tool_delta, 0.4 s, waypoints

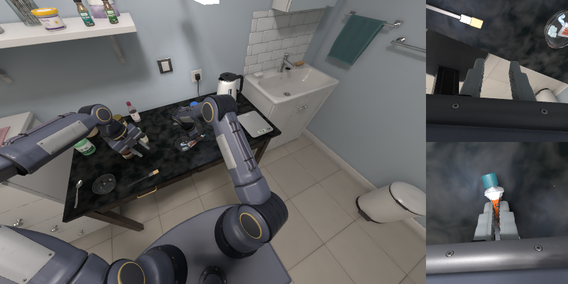R -88 687 569, 32 94 13, 39 -1 -92, 7. L -311 521 359, 30 95 5, 59 -23 77, 32. Camera 705, 0 79 62, 100 0 0

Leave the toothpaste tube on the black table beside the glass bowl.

R494501499500500501501 L500500500
